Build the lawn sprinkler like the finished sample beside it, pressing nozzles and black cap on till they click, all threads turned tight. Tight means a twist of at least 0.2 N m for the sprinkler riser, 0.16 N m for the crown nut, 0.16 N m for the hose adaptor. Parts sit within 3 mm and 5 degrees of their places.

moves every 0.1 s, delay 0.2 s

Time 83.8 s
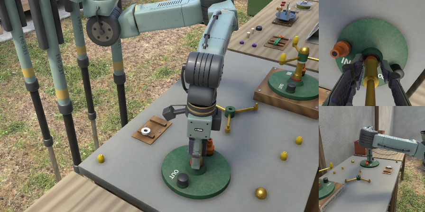C536 R524640387500600500493500400035e544576475

R500500500499489500500
hold
hold
R500500500500500500465
hold
hold
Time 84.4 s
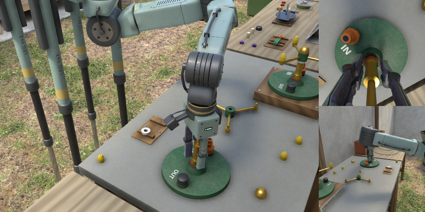C536 R524640387500600500532499405035e544573475

hold
R500500499
hold
hold
hold
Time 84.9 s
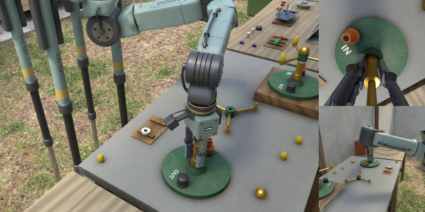C536 R524640387500600500532500405025e544573475

R500500499500504500500
R500500499500523500500
R500500500500544500500e502508500
R500500500500554500500
R500500500500555500500e502509500
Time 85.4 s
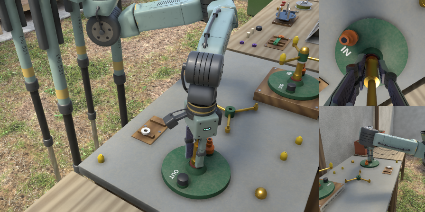C536 R524640387500600500518500402025e544574475

R500500500500555500500
R500500500500554500500e501507498
R500500500500554499500
R500500500500554499500e501508498
R500500500500556499500
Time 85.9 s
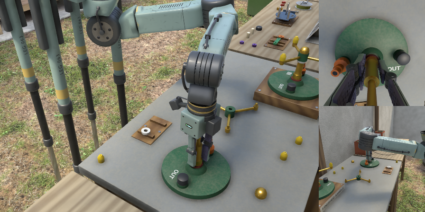C536 R524640387500600500425500434025e545579475

R501500499500555499500e501507499
R501500499500555499500
R501500499500556499500e500504498
R500500499500555499500
R500500499500554499500e500504498
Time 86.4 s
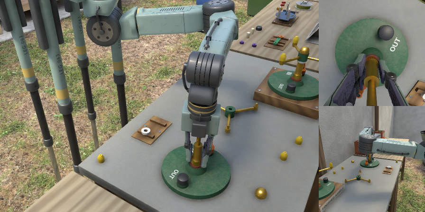C536 R524640387500600500405500530025e546584475

R500500499499555500500
R500500499499554500500e501506501
R500500499499556500500
R500500499499554500500e500504498
R500500499499554500500
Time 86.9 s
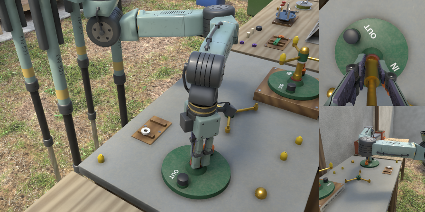C536 R525640387500600500478500597025e546587475

R501500499499555500500e500503499
R501500498500557499500
R500500498499553500500e500503499
R500500498499533500500
R500500499
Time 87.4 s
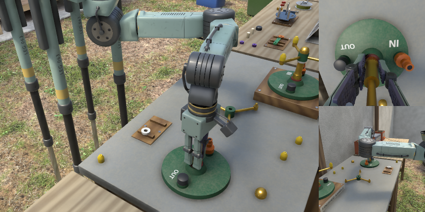C536 R525640387500600501571499570026e546589474

hold
hold
R500500499499501500518
hold
hold
